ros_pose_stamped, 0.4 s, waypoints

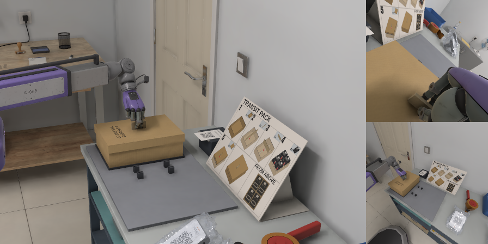R 650 145 131, 0 0 -100, 10 -99 0, 0, tips 15 39 121, 25 55 121, 5 54 122, -7 28 65, -16 31 57. Base. Camera 219 -1667 945, 30 87 -40, 95 -31 2
pose: {position: {x: 0.6496, y: 0.1447, z: 0.1314}, orientation: {x: 0.999, y: 0.052, z: -0.001, w: 0.002}}
gripper: {position: 0.0001}
thumb: {thumb_x: 0.0151, thumb_y: 0.0393, thumb_z: 0.1214}
index: {index_x: 0.0249, index_y: 0.0546, index_z: 0.1211}
middle: {middle_x: 0.0049, middle_y: 0.0544, middle_z: 0.1217}
ring: {ring_x: -0.0075, ring_y: 0.0284, ring_z: 0.0649}
little: {little_x: -0.0162, little_y: 0.0312, little_z: 0.0568}
base: {forward: 0.0000, left: 0.0000, turn_left: 0.000}

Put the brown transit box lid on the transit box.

pose: {position: {x: 0.6489, y: 0.1443, z: 0.1232}, orientation: {x: 0.999, y: 0.053, z: 0.000, w: 0.002}}
gripper: {position: 0.0000}
thumb: {thumb_x: 0.0177, thumb_y: 0.0652, thumb_z: 0.1083}
index: {index_x: 0.0209, index_y: 0.0419, index_z: 0.1163}
middle: {middle_x: 0.0047, middle_y: 0.0430, middle_z: 0.1155}
ring: {ring_x: -0.0078, ring_y: 0.0283, ring_z: 0.0634}
little: {little_x: -0.0160, little_y: 0.0305, little_z: 0.0581}
